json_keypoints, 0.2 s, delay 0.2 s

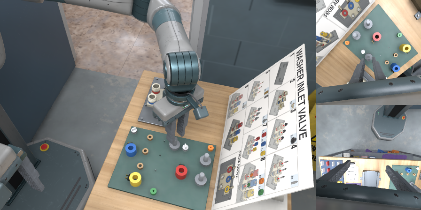R 475 -278 238, 0 0 -100, 0 100 0, 128. L 659 103 74, 0 0 -100, -50 -87 0, 27. Camera 777 -346 776, -23 59 -78, 93 36 0
{"right": {"points": [475.4, -278.1, 358.2, 475.1, -352.0, 238.2, 475.2, -204.0, 238.2]}, "left": {"points": [658.8, 104.0, 193.6, 646.9, 83.3, 73.8, 670.2, 123.6, 73.5]}}

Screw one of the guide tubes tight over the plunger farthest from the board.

{"right": {"points": [475.7, -278.4, 357.9, 475.4, -352.3, 237.9, 475.5, -204.3, 238.0]}, "left": {"points": [659.0, 102.0, 176.6, 646.8, 81.6, 56.7, 670.2, 121.9, 56.6]}}
